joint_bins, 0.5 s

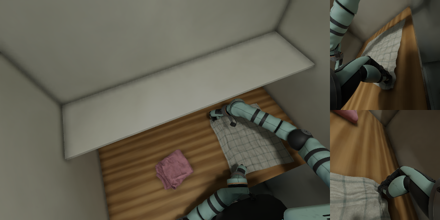R joints 59 27 -49 57 87 -57 -13, 615 -79 25, 4 2 -100, 58 81 4, 0, tips 12 39 102, 17 36 103, 4 35 103. L joints 21 11 -58 121 35 -100 55, 286 -68 27, 1 -2 -100, -70 72 -2, 0, tips 11 -41 104, 18 -38 104, 3 -37 105. Torso joints 280. Base. Camera 182 242 1003, 52 -6 -85, -28 -95 -11

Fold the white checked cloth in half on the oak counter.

129 130 127 135 124 127 136 0 125 117 137 130 138 135 127 135 132 127 127 130 133 132 118 130 0 124 158 145 131 108 140 126 116 134 128 128 128 128
